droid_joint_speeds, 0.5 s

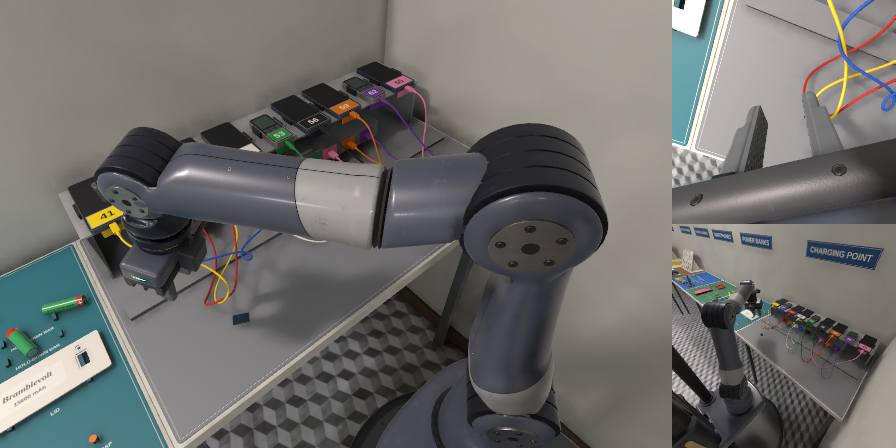R joints -36 19 70 -5 77 2, 459 272 142, 25 8 -97, 56 -82 8, 33. Torso joints 324. Base. Camera 59 309 597, 52 -44 -73, -66 -75 -2

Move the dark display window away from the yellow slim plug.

[0.20, -0.07, 0.33, 0.15, 0.00, -0.77, 0.70, 0.000, 0.000, 0.000, 0.000]
